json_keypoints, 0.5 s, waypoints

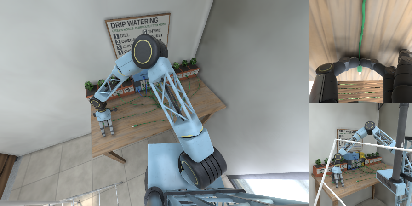R 398 592 808, -14 15 -98, -92 -39 8, 0, tips 0 -15 157, 30 112 167, 0 8 159, -30 103 173. Base. Head -2 54. Camera 14 202 1604, 59 -2 -81, -3 -100 0
{"arm": {"points": [415.5, 574.5, 925.4, 407.4, 596.1, 807.2, 389.0, 588.4, 808.8], "thumb": [0.0, -15.0, 156.9], "index": [30.3, 112.4, 167.2], "middle": [0.0, 8.3, 158.7], "ring": [-30.3, 103.0, 172.8]}, "base": [0.0, 0.0, 0.000], "head": [-0.028, 0.938]}

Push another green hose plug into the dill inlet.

{"arm": {"points": [461.1, 524.0, 995.7, 454.1, 545.3, 877.4, 434.3, 545.6, 880.3], "thumb": [0.0, -7.8, 154.2], "index": [30.3, 108.6, 169.8], "middle": [0.0, -2.5, 154.1], "ring": [-30.3, 99.2, 175.0]}, "base": [0.2, 0.0, 0.000]}
